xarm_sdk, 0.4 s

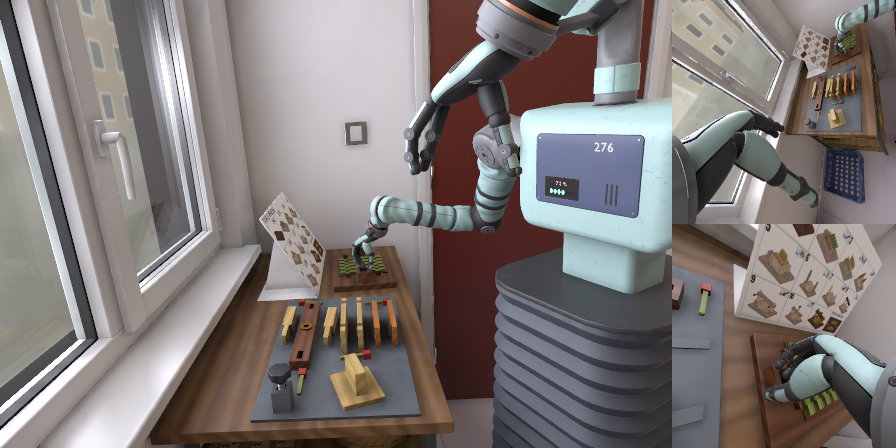R 205 -590 89, 2 11 -99, 30 -95 -10, 23, tips 11 19 107, 20 57 104, 3 54 105. L 479 139 494, 0 0 -100, -34 94 0, 81, tips 13 10 103, 18 -89 104, 3 -90 105. Base. Camera 772 461 557, -40 -88 -27, -90 43 -8
right.set_servo_cartesian([205.4, -590.0, 89.1, -174.2, -2.7, 17.2])
right.set_gripper_position(245)
right.move_thumb(11.2, 19.4, 106.6)
right.move_index(20.3, 56.6, 103.7)
right.move_middle(3.3, 53.9, 104.6)
left.set_servo_cartesian([479.3, 138.9, 494.0, 179.9, -0.1, -160.1])
left.set_gripper_position(850)
left.move_thumb(12.7, 10.3, 103.3)
left.move_index(17.8, -89.0, 104.3)
left.move_middle(3.4, -89.5, 105.2)
base.move(0.0, 0.0, 0.0)

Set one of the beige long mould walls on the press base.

right.set_servo_cartesian([282.9, -503.1, 99.6, -174.4, -1.7, 37.8])
right.set_gripper_position(244)
right.move_thumb(11.1, 19.6, 106.6)
right.move_index(20.3, 57.0, 103.7)
right.move_middle(3.3, 54.5, 105.0)
left.set_servo_cartesian([479.3, 138.8, 494.0, 179.9, -0.1, -160.1])
